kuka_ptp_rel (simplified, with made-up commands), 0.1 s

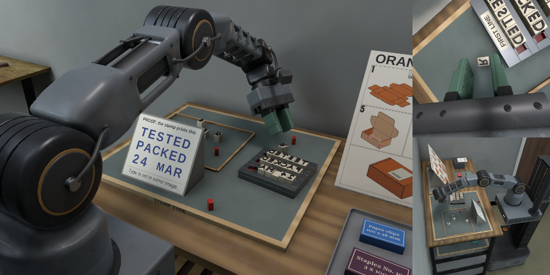R joints 0 67 49 -35 88 -53, 622 -104 75, -31 -57 -76, -88 47 1, 27. Torso joints 513. Base. Camera -141 -353 469, 75 45 -47, 52 -86 0

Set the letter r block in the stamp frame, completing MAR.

PTP_REL {A1 0.23, A2 0.14, A3 0.34, A4 -0.03, A5 -0.38, A6 0.32}
